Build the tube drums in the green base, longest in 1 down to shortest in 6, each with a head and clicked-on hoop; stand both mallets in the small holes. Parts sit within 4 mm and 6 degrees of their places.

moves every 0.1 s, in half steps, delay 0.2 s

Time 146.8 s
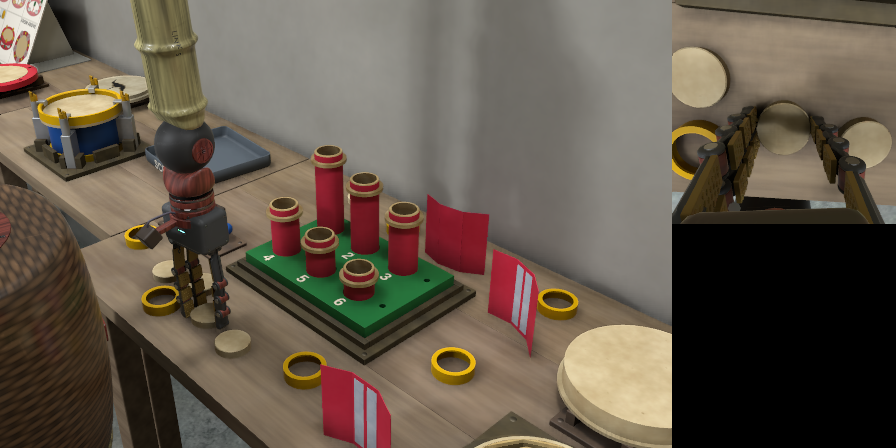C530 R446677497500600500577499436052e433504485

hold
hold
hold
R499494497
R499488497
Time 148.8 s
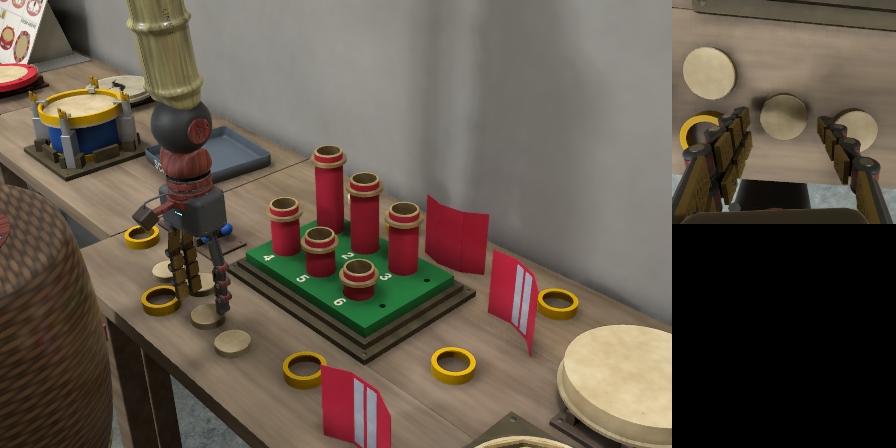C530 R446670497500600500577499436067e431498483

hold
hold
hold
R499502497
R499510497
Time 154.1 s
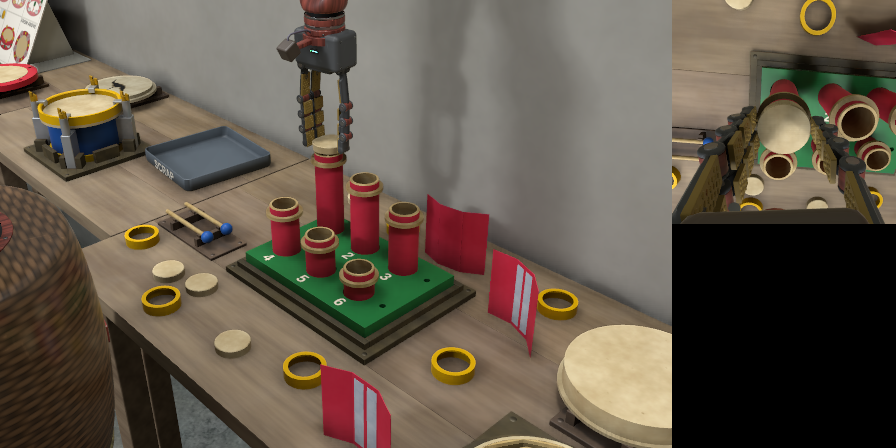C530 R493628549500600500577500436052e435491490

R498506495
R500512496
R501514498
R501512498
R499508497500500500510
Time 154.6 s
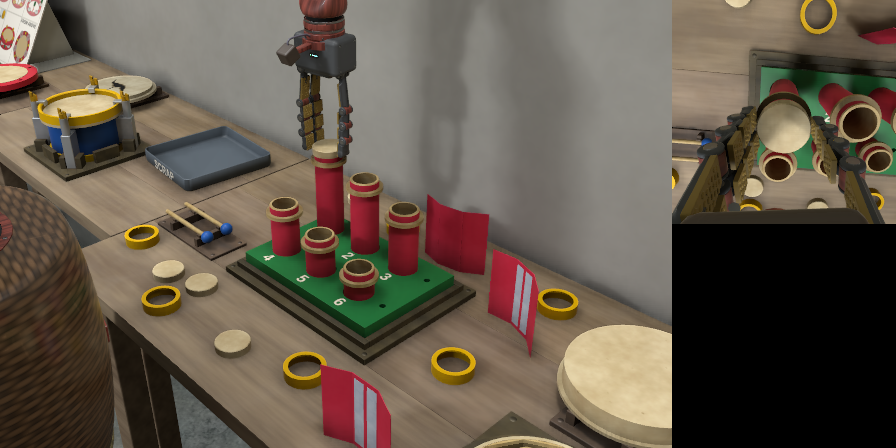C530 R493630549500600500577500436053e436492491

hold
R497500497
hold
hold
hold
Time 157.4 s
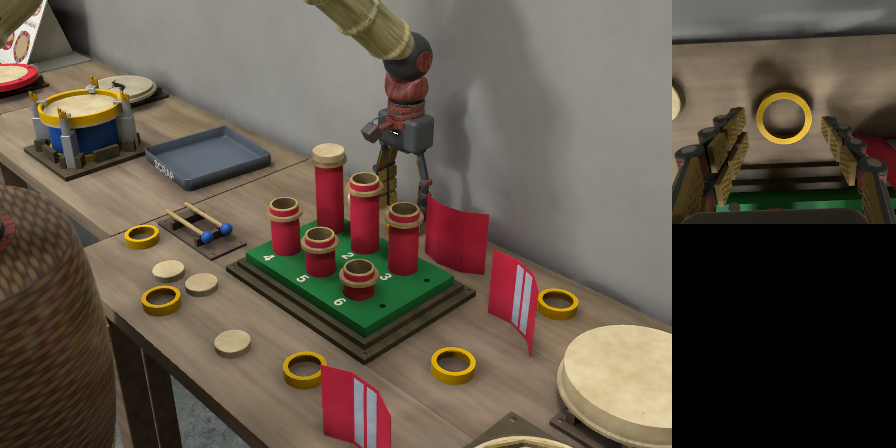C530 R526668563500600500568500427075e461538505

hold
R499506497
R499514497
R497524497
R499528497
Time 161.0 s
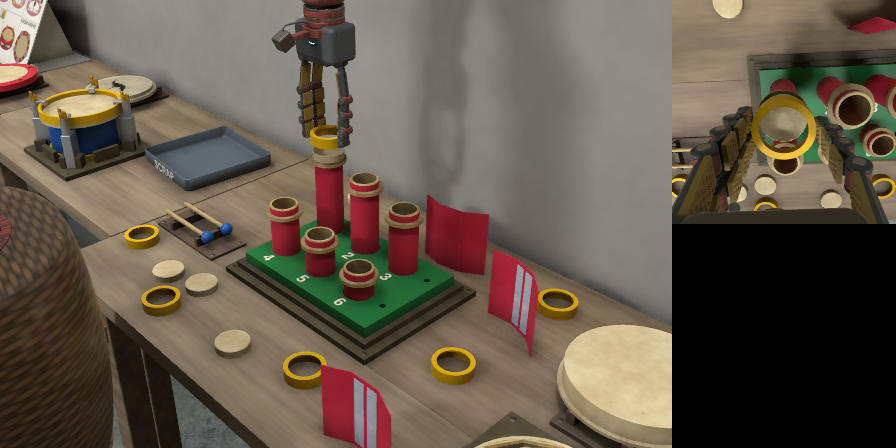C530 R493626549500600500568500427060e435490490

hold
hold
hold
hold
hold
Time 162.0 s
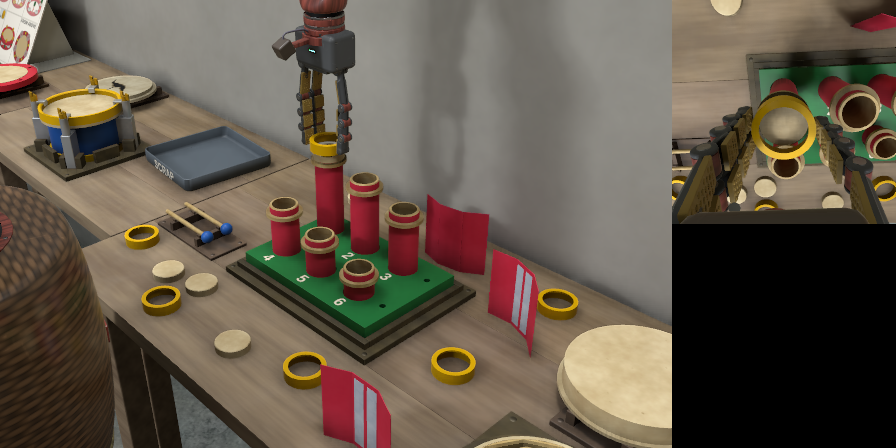C530 R493628549500600500568500427060e436491491

R499510497
R499508497
R500508496
R500508496
R500510496
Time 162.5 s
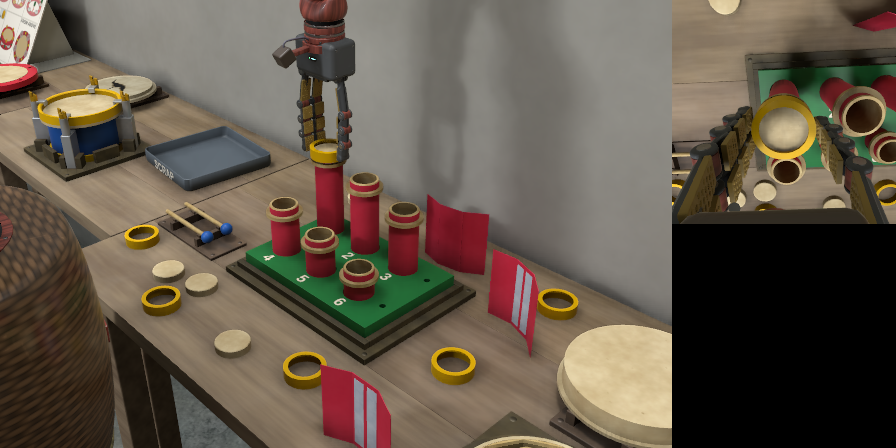C530 R493631549500600500568500427060e436493491

R497512497
hold
hold
hold
R500504496
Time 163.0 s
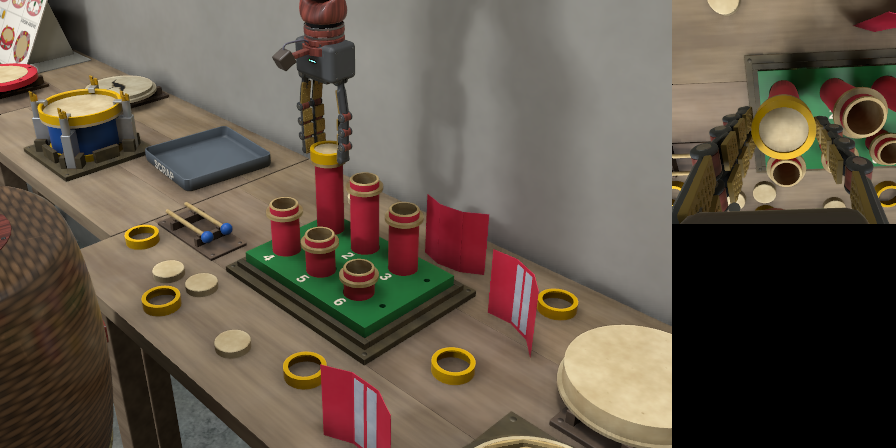C530 R493632549500600500568500427060e437494492

R500498496
R498492495
R497488497
hold
R497490497
hold
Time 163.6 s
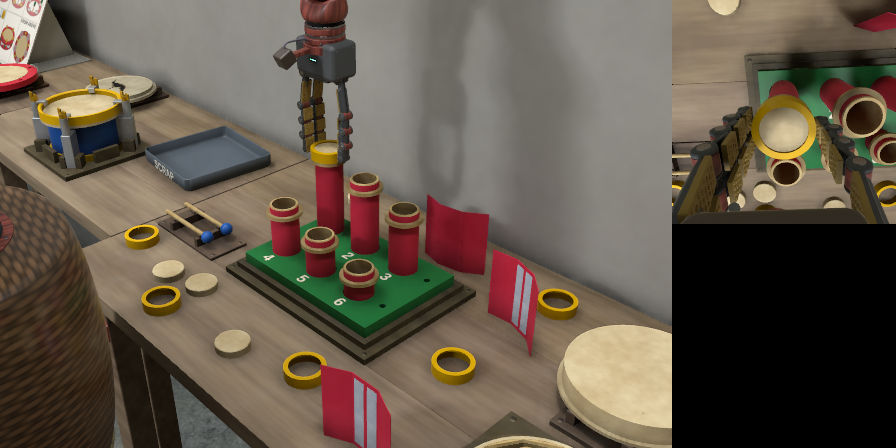C530 R493631549500600500568500427060e436493491

hold
hold
R500502496
R500506496500500500510
R499506497
hold
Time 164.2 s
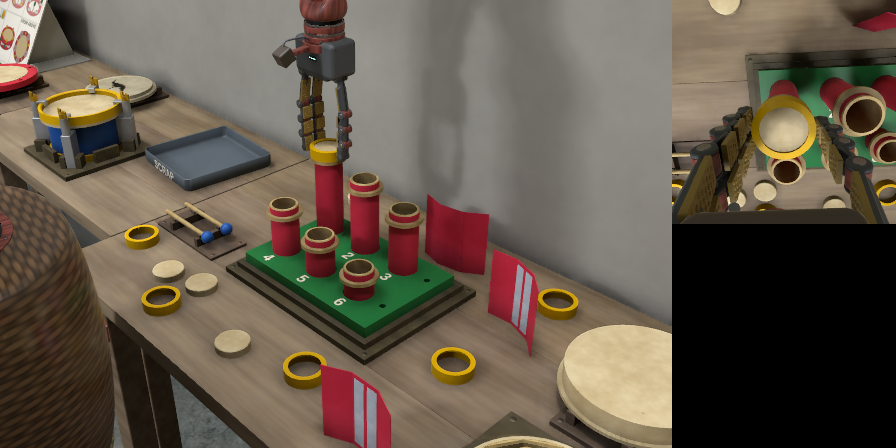C530 R493631549500600500568500427060e437493491

hold
hold
hold
hold
hold
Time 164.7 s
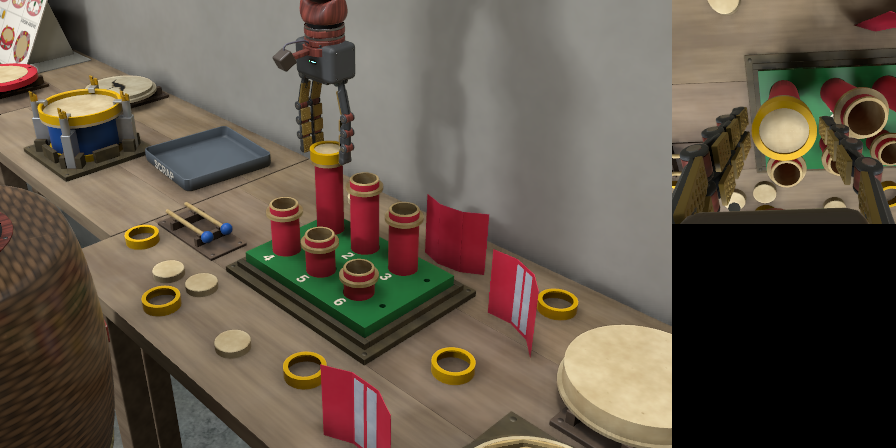C530 R493632549500600500568500427070e437493492

R500484496
R503468493
R520444485500502500500
R538436473500504500497
R565456461500508500500
R585492450500510500500
R596522444500510500500
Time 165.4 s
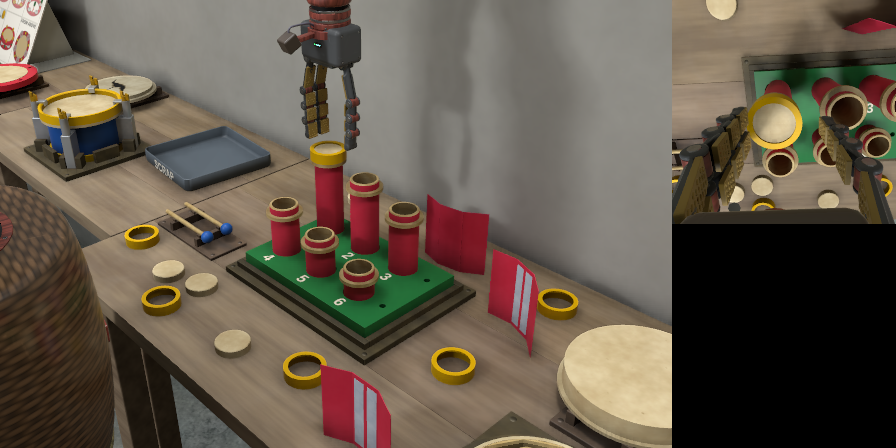C530 R497623547500600500567500426070e436489488

R596532444500510500500
R592532444499510497500
R589530445499510497500
R590530443501510498500
R592532444501510498500
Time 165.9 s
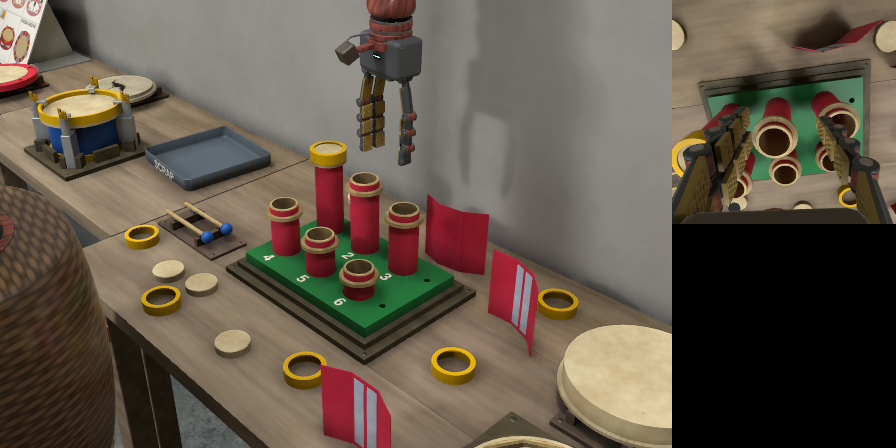C530 R522628533499600500560500420067e452499483

R593534442501510498500
R592534444499510497500
R592534444499510497500
R591534446499510497500
R585544450501508498500
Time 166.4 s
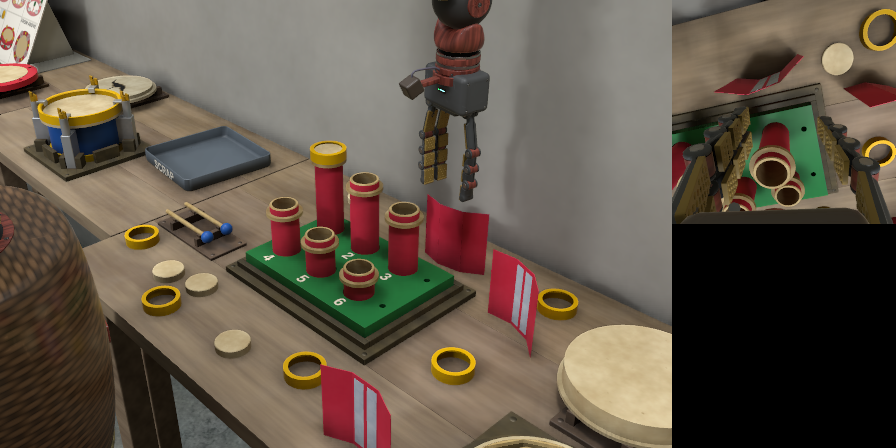C530 R546637520499600500552501415067e467513478

R574558456501508498500
R548582469
R524598484
R504598495
R497582501
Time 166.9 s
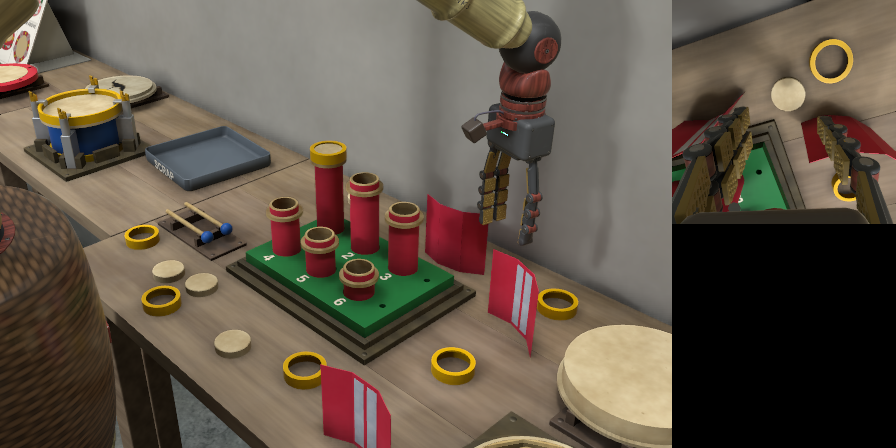C530 R564653509498600500547501412067e479534474

R495558502
R495534502
R495514502
hold
hold
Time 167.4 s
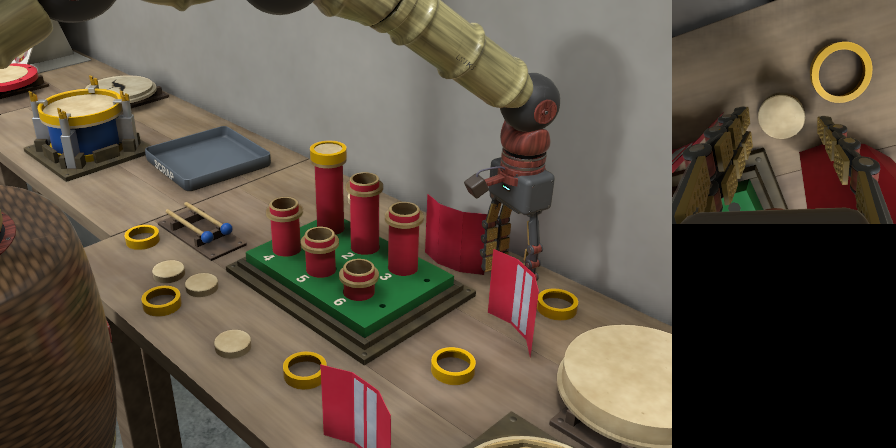C530 R565670509499600500547500412067e481544475

hold
hold
R498496499
R498498499
R498502499
R496508498
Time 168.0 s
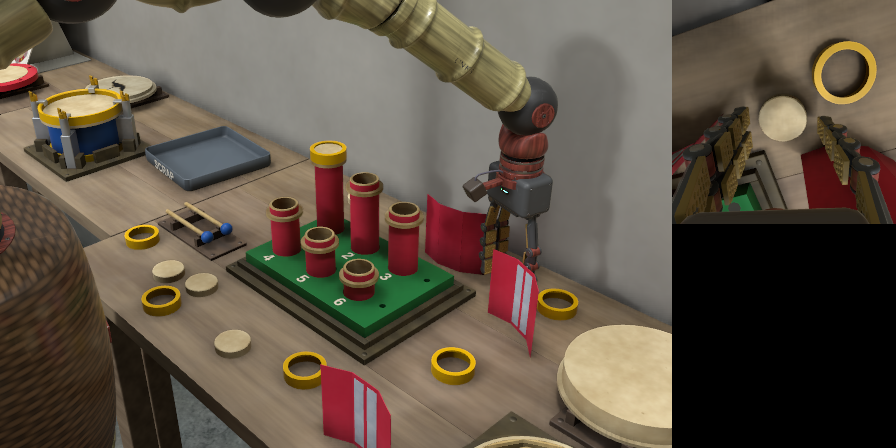C530 R564670509500600500547500412067e481544475

R496516500
R496524500
R497522501
R498514499500502500485
R498504499
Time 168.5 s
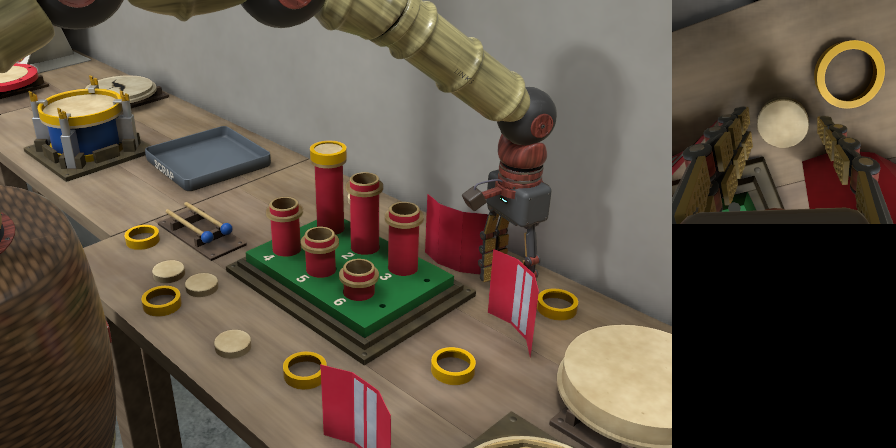C530 R564675509499600500547500412067e482548476

hold
hold
hold
hold
hold
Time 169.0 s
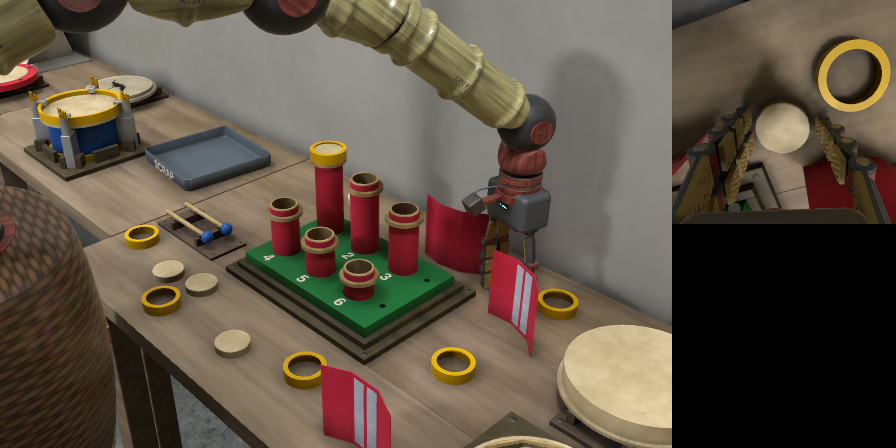C530 R564676509499600500546500411060e482549476

hold
hold
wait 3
R495496502
hold
hold
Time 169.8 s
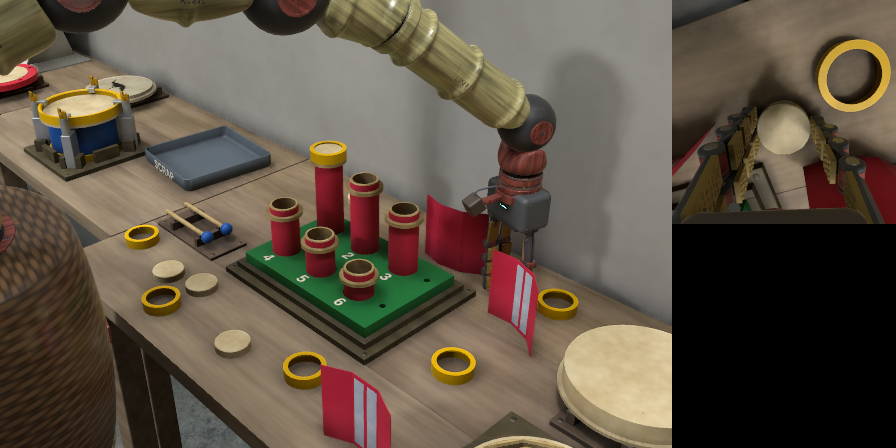C530 R564676509499600500546500411052e482549476

R496496498
hold
hold
hold
R496482498
R496464498
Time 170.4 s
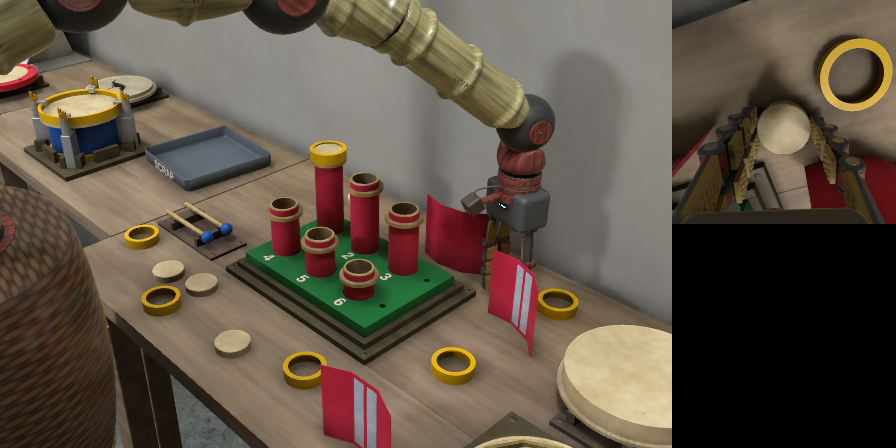C530 R564676510499600500546500411052e482549476

R498432499
R496408500
R490390502
R480386506500504500500
R463392515500510500500
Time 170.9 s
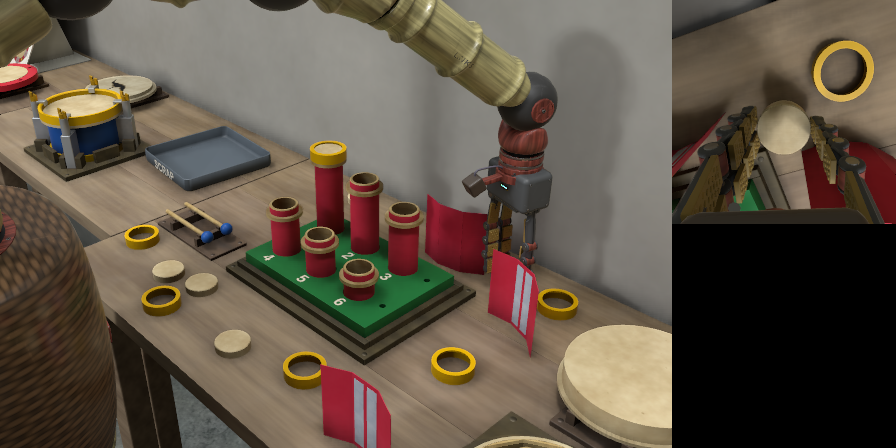C530 R564663510500600500546500411052e479536475

R446400524500514500500
R426418531499518502500
R412430536499522502500
R405446539499526502500
R399454541499526502500
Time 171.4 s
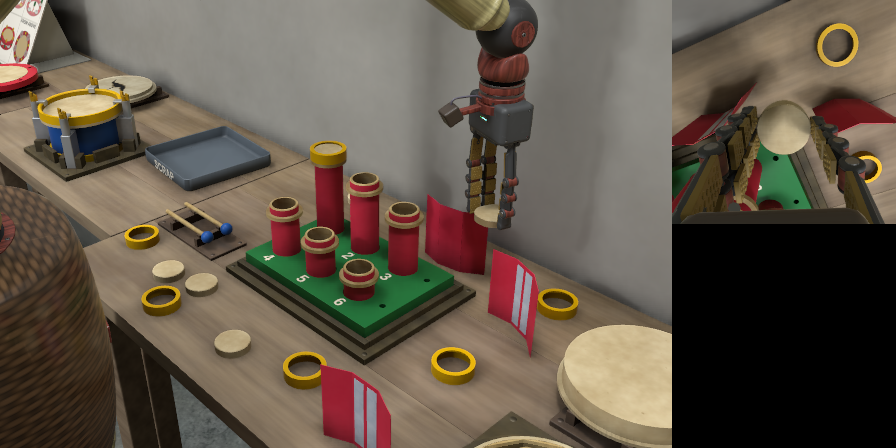C530 R552639515501600501536500407052e467512476

R397466542499528502500
R396470544499528502500
R394478543499528502500
R397482542501526503500
R405496537501524503500
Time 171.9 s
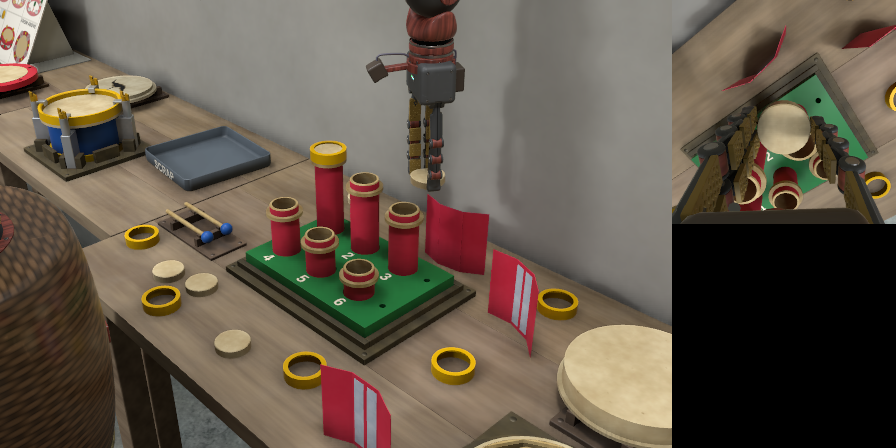C530 R527630525501600500513500401052e452497480

R422508529502520501500
R451520518499514502500
R478520506
R496514498501502503500
R499504497
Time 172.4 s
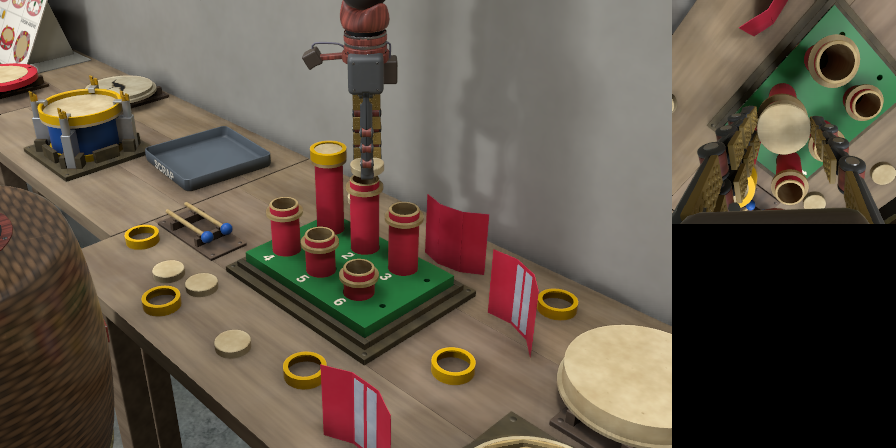C530 R508632533501600499496499400052e444494484

hold
hold
hold
hold
R502498494
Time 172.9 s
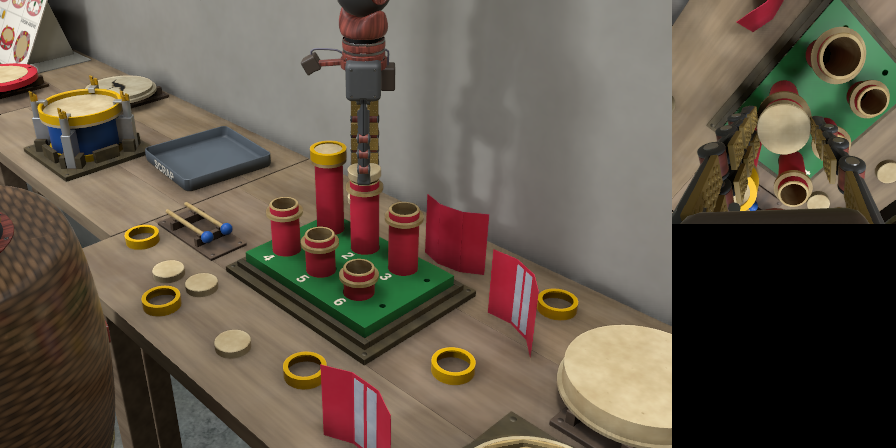C530 R508633533500600500496500400052e444494484

hold
hold
hold
hold
R499500497
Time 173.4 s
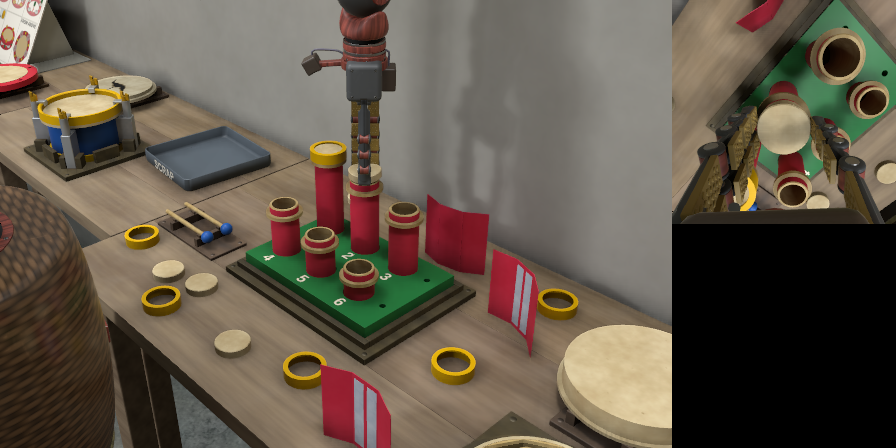C530 R508633533500600500496500400052e445494484

R499506497
R499512497
R499514497
R499514497
R499510497501500498510
hold
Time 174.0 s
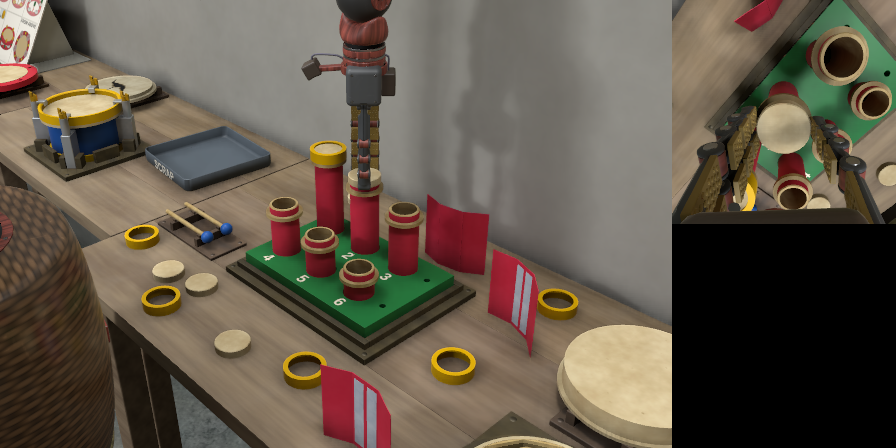C530 R508636533499600500496500400053e446496485

R497500497500500500500
R499500497
hold
hold
hold
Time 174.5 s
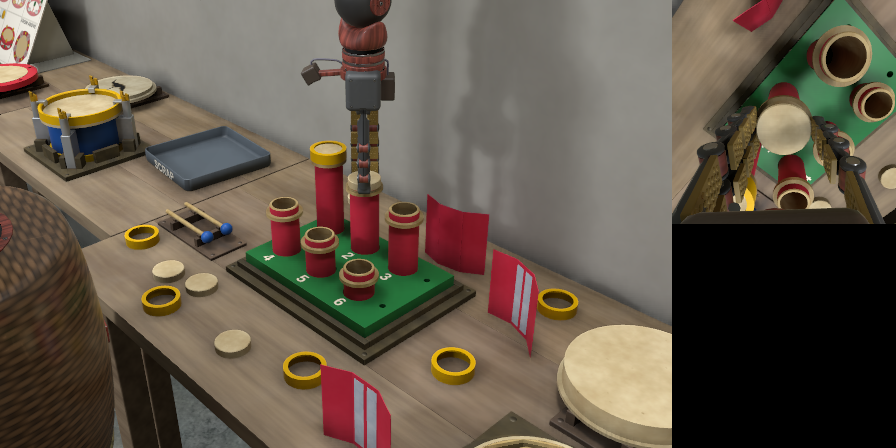C530 R508638533500600500496500400056e446497485

hold
hold
hold
hold
R500482496500500500512
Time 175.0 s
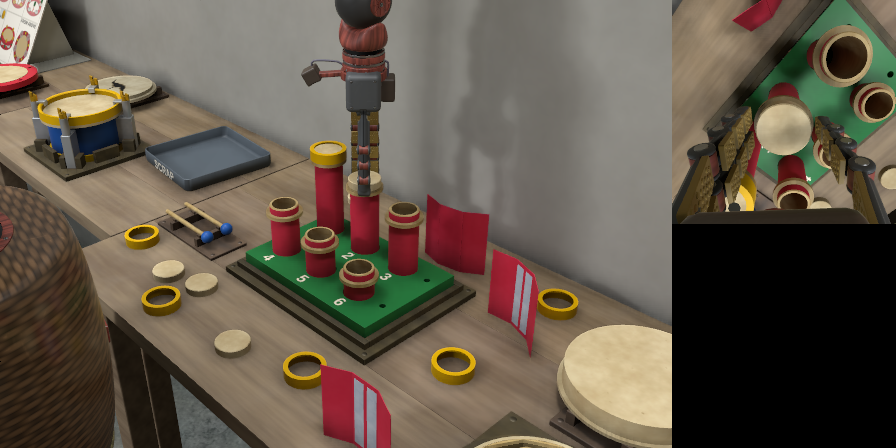C530 R508638533500600500496500400063e446497485

R498466490
R489448469
R480448441
R472470414
R466502398
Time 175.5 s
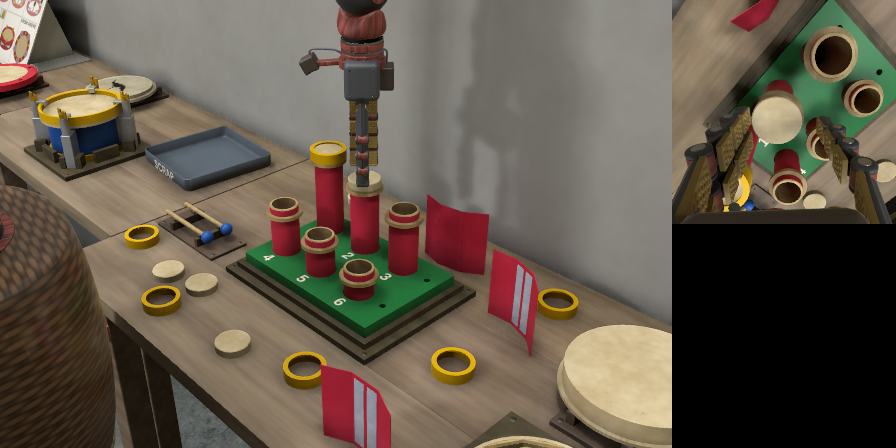C530 R506630528500600500496500400072e442490480

R462528392
R466532393
R465536395
R465536395
R463540395
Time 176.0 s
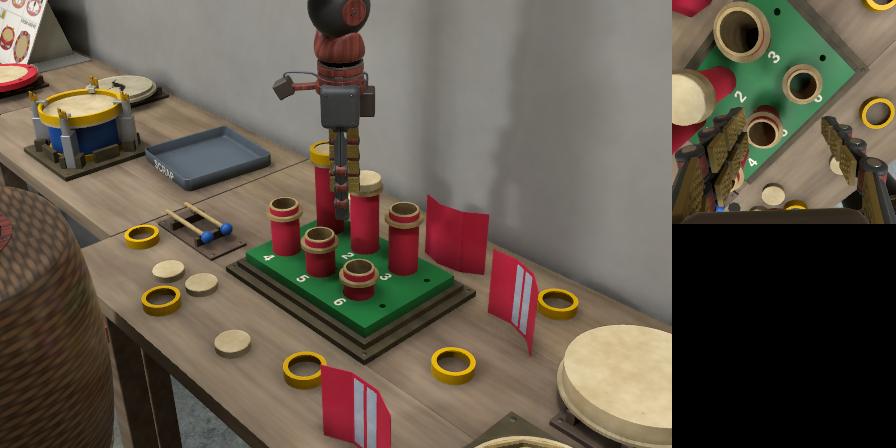C530 R499634505500600500496500400075e439485471

R464544397
R465552400
R469558406
R470566413
R472574423
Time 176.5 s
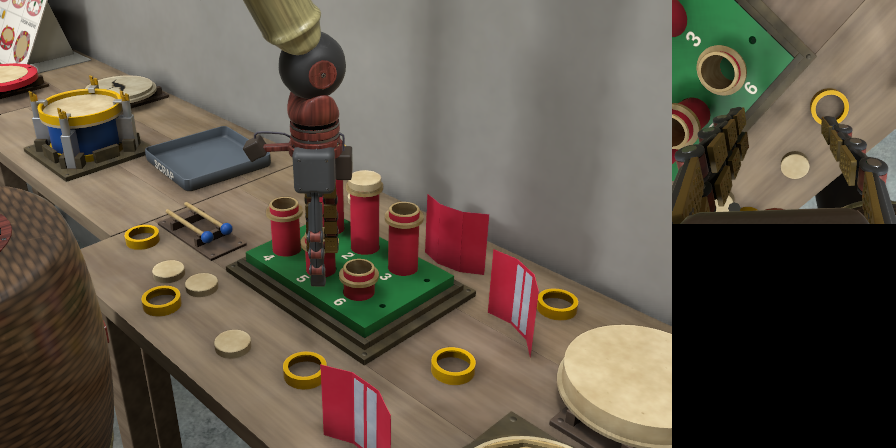C530 R490648477500600501496501400075e442487458

R478578440
R485574459
R492558479
R495536491
R496514498
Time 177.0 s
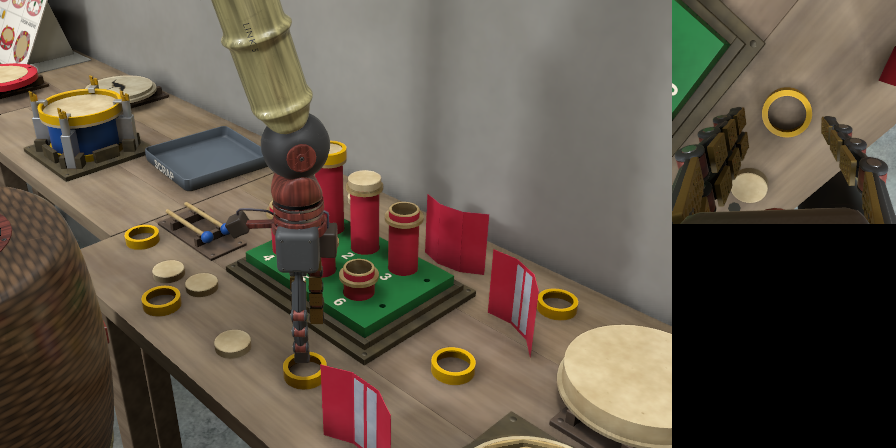C530 R485666463499600500496500400075e451498454

hold
hold
hold
R500498500
R500502500
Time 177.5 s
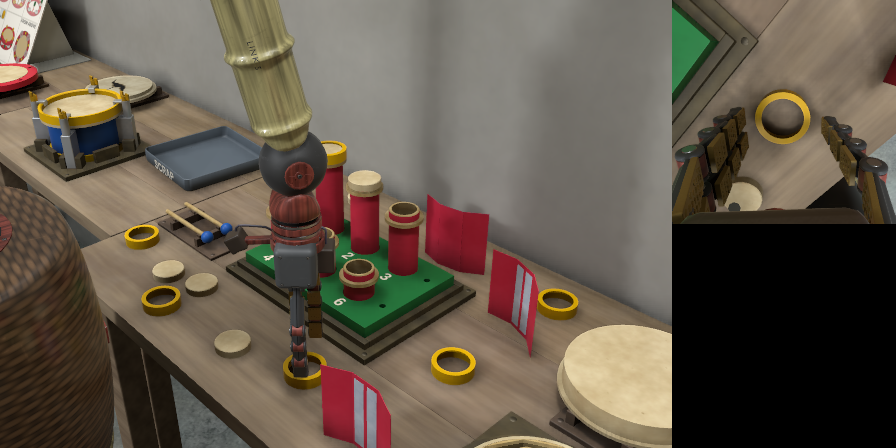C530 R485668463500600500496500400075e452500454

R498508499
R496518498
R496528498
R498530499
R500522500
